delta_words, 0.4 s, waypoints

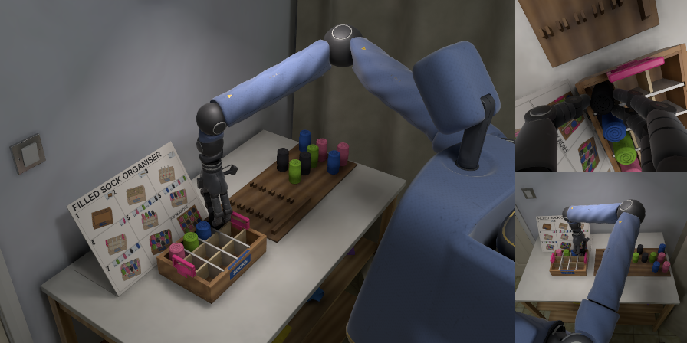R -133 1082 1356, 1 100 1, 50 0 -87, 35, tips 0 -29 176, 15 29 177, -15 28 178. Base. Camera 1960, 0 56 83, 100 0 0

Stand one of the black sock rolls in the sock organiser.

R down 5 tipaway 0 close 15t500503500i500498499m500497499 B500500500
